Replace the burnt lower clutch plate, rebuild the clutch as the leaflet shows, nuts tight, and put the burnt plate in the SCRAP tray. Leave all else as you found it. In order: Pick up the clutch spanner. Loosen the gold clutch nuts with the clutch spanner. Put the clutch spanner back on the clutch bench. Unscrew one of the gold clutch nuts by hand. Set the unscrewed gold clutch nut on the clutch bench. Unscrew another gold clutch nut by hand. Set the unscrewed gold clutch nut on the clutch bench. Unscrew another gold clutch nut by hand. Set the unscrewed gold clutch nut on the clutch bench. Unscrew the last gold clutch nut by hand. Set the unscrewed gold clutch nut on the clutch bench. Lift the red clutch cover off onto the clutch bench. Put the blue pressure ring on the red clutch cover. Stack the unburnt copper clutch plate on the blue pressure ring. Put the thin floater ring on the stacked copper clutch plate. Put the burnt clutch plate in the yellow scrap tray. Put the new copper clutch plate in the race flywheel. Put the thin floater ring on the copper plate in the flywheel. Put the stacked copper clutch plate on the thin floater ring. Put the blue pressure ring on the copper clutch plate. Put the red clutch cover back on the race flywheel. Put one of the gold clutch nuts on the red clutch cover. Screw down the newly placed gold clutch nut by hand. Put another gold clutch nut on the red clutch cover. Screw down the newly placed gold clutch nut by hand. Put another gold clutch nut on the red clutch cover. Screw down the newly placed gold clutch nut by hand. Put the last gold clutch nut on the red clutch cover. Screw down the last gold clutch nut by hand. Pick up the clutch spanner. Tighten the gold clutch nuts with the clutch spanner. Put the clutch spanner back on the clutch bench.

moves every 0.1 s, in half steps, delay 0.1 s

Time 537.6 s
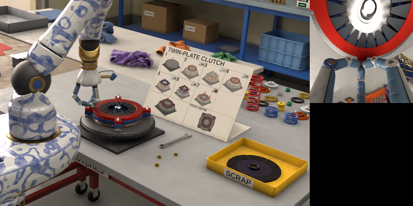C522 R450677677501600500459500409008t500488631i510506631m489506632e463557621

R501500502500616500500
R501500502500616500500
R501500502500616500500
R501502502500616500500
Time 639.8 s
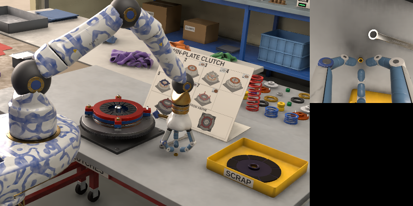C522 R533700640500600500583500556024t500479633i517510632m483510632e484576618

R500518500
R497510500
hold
R500502500
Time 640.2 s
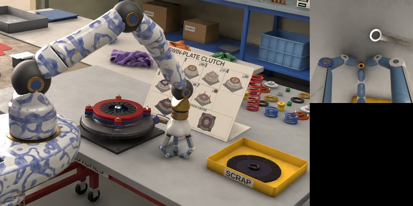C522 R533704639500600500584500554024t500480633i517510632m483510632e486578619

hold
Rt500503500i498499500m502499500
Rt500505500i496498500m504498500
R500504500t500505500
R500506500t500504501i496498501m504498501
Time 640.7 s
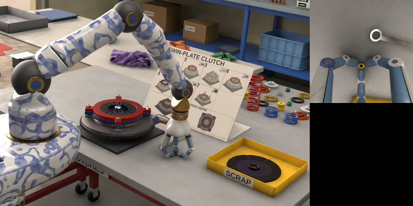C522 R533704639500600500584500555018t500483632i515509632m485508632e486578619

Rt500503501i497498501m503498501
R500506500t500503501i497498501m503498501
Rt500504501i496498501m504498501
Rt500500499i499499500m501500500
Rt500501498i497498497m503498497
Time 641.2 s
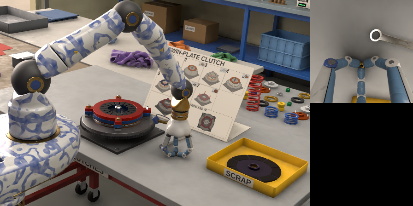C522 R533704639500600500584500555009t500488633i511507633m489506633e486579619

Ri496498497m504498497
Ri497498498
Rm503499499
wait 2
R500494500t500504498i495497497m505497497
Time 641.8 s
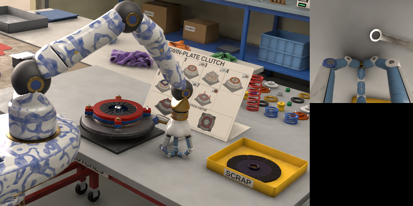C522 R533704639500600500584500555009t500487631i511506631m489506631e486579619

R500488500t500505498i493496496m507496496
R500484500
R499482498
R500480500i493496495
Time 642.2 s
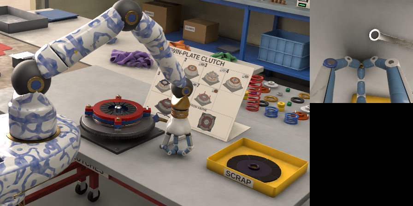C522 R533702639500600500584500555008t500488631i511506631m489506631e485577619

R500478500
R500484500
hold
hold
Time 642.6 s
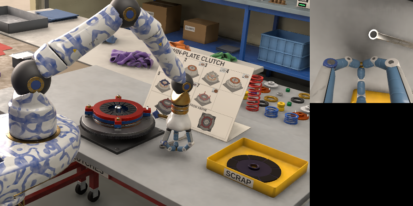C522 R533699639500600500584500555008t500488632i510506631m489506631e484575618

hold
R494492508500482500500
R487482519500460500500
R478468533500436500500
R470458545500414500500
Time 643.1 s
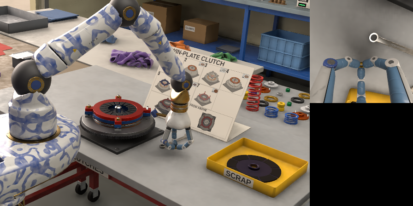C522 R532697641500600500576500565008t500488632i510506631m489506631e483573618

R467450550501400502500
R465448552501394502500
R464448553501390502500
R462448554500390500500
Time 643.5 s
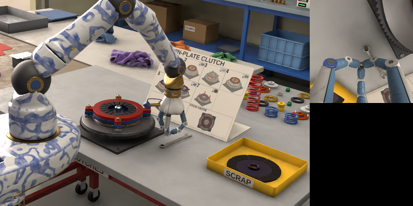C522 R525687651500600500517500599008t500488632i510506631m489506631e479568616

R464450556500392500500
R462456557501392502500
R462464557501390502500
R464470556501390502500
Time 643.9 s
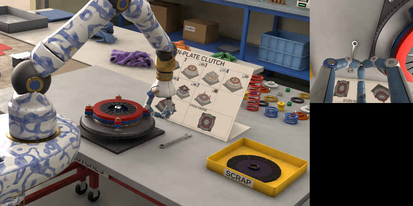C522 R517677663500600500441500581008t500488632i510506631m489506631e476564614

R464478553501392502500
R465484552501392502500
R467490547503398500500
R470494545503408500500
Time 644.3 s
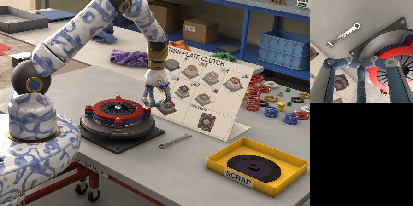C522 R510672675500600500401500514008t500488632i510506631m489506631e477565614

R477496534500432500500
R484498522500456500500
R492500509503478500500
hold
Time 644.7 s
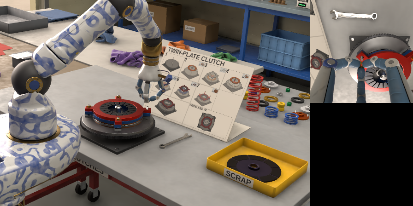C522 R505671682500600500407500463008t500488632i510506631m489506631e479568616

R500498500500500500500
hold
hold
hold
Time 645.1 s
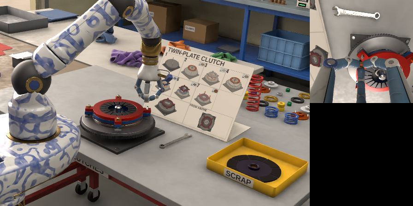C522 R505671682500600500409500459008t500488632i510506631m489506631e479568616

hold
R502502499
R500506497
R500510497
R500510497
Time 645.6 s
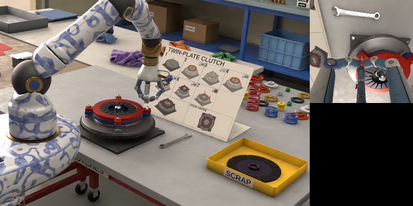C522 R505672682500600500409500460008t500488632i510506631m489506631e479568616

R500510497
R500510497
R500510497
R499510498
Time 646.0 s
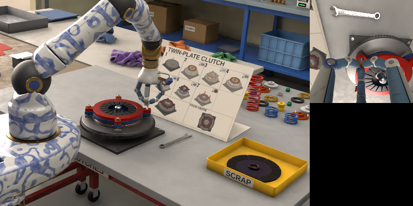C522 R505674682500600500408500460008t500488632i510506631m489506631e480569616

R499510498
R499510498
R500510500
R500510500
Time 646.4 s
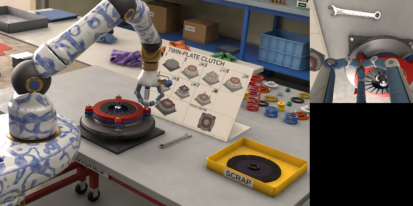C522 R505676681500600500408500460008t500488632i510506631m489506631e480570617

R500506500
hold
hold
R500500500500548500500
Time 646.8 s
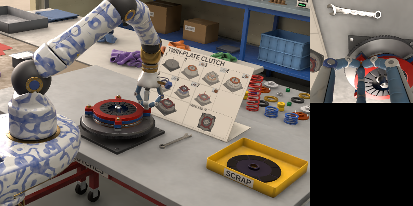C522 R505677681500600500408500460008t500488632i510506631m489505631e481570617

R500500500500596500500t500504497i494497496
R500500500499618498500
R500500500497620500500
R500500500498620501500m505497496
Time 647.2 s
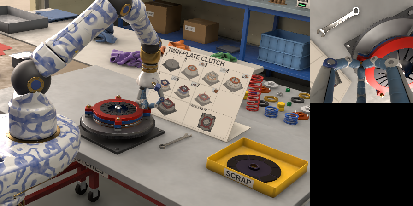C522 R505677681500600500403500524008t500488632i510506631m489506631e477568620

R500500500500620500500i495498497
R500500500499620498500t500503498
R500500500499620498500
R500500500500620500500
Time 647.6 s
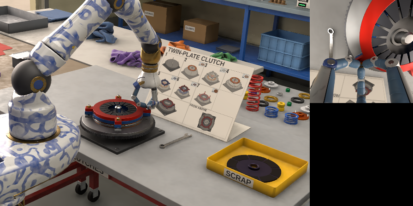C522 R505677682500600500457500590008t500488631i510506631m489506631e471566625

R502500499498620501500
R502500499497620500500
R500500500499620498500
R500500500499618498500
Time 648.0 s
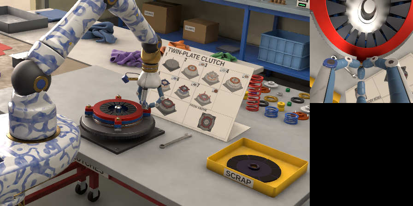C522 R505677682500600500541500591008t500488631i511506632m489506631e465565630

R500500500500620500500
R500500500500620500500
R502500499499620498500
R500500500499618498500
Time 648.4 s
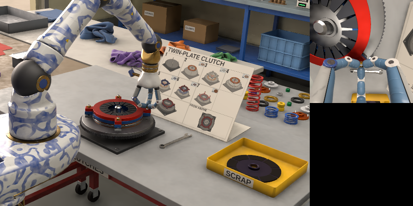C522 R505677682500600500596500526008t500488631i510506631m489505631e460565635

R500500500499620498500
R500500500500620500500
R500500500500620500500
R502500499499620498500
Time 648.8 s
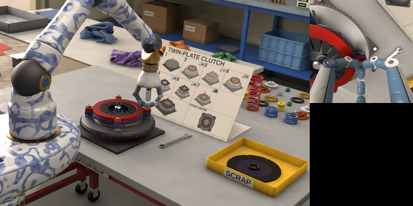C522 R505677682500600500582500443008t500488631i510506631m489505631e454566640

R502500499499620498500
R501500502499618498500
R501500502499620498500t500503499i496498498m504498498
R501500502499620498500t500501499i499499499m501499499
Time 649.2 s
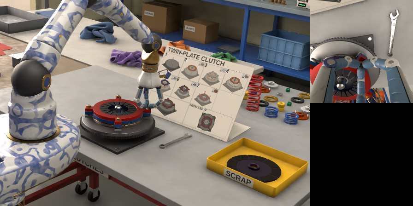C522 R505677682500600500509500400008t500488631i510506631m489505631e448568645

R502502499500612500500t500499500i501500500m500500499
R502502499500572500500t500498500i502500500m499500500
R500500500498528501500t500497500i503501500m498500499
R501500502t500497500i503502500m498501500
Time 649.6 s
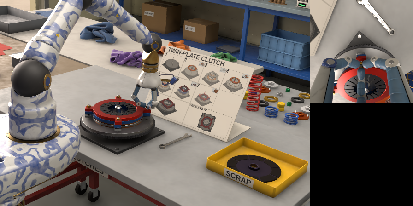C522 R505677682500600500447500415010t500487631i511506631m488506631e444571649

Rt500494500i505503500m495503500
Rt500495501i505503501m495503501
Rm496503501
Rt500498501
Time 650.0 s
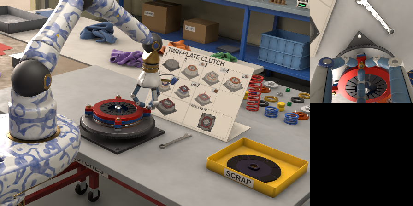C522 R505677682500600500447500415021t500481632i516509632m483509631e444571650

hold
R499500498500492500500
R499500498502450499500m500500501
R499500498502404499500
R499500498500382500500
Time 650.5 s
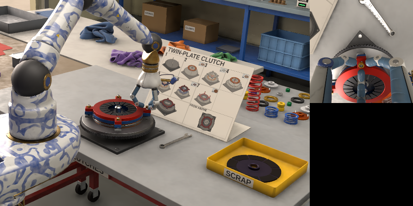C522 R505677682500600500459500409024t500480632i517510632m482510632e445570649

R497500500500378500500
R498500501501378502500
R500500500501376502500
R502500499501376502500
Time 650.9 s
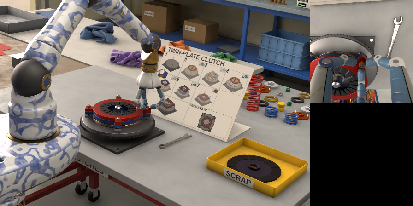C522 R505677682500600500544500410024t500479632i517510632m482510633e450567644

R500500500501378502500
R500500500500378500500
R500500500500378500500
R500500500501378502500
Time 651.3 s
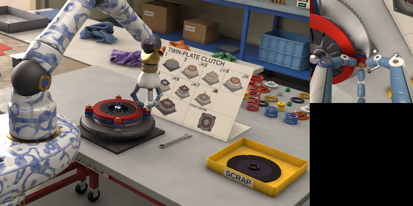C522 R505677682500600500598499479024t500479632i517510632m482510633e456565639

R500500500501378502500
R500500500501378502500
R500500500501378502500
R502500499501376502500
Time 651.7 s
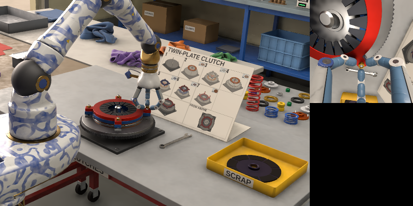C522 R505678682500600500578500563024t500479632i517510632m482510633e462565634

R502500499500376500500
R500500500500378500500
R498500501500378500500
R500502500501378502500
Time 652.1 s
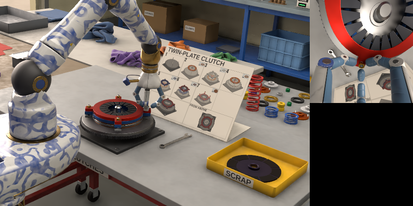C522 R505678681500600500499500600024t500479632i517510632m482510633e468565629

R500502500501378502500
R500500500500378500500
R500500500500376500500
R499500498501376502500
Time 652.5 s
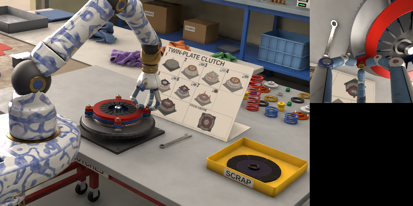C522 R505678681500600500421500562024t500479632i517510632m482510633e474567624

R499500498501378502500t500503500i498499500m503499500
R500500500503378500500t500505500i496498500m505498500
R500500500502378499500t500505500m505498500
R500502500500376500500t500504500i496498500m505497499
